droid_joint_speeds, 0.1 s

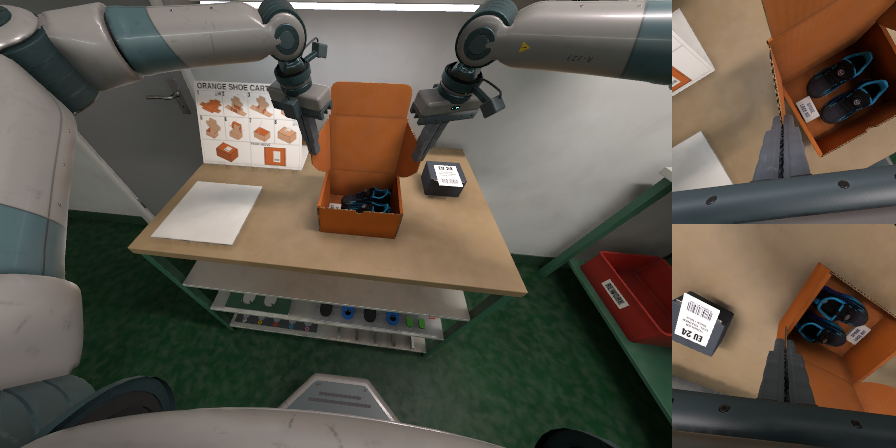R joints 114 35 -104 99 -80 76 42, 664 -154 228, 24 10 -97, -36 93 0, 2. L joints 110 31 -98 97 97 -80 42, 672 120 227, 24 -10 -97, -40 -92 0, 2. Torso joints 674. Base. Head 6 49. Camera 134 8 546, 65 6 -75, 10 -100 0

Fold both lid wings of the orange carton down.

[0.08, -0.31, -0.09, -0.01, -0.05, 0.11, 1.25, 1.00, 0.05, -0.29, -0.08, -0.03, -0.08, -0.13, 1.19, 1.00, 0.000, 0.000, 0.000, 0.00, 0.00, 0.00]
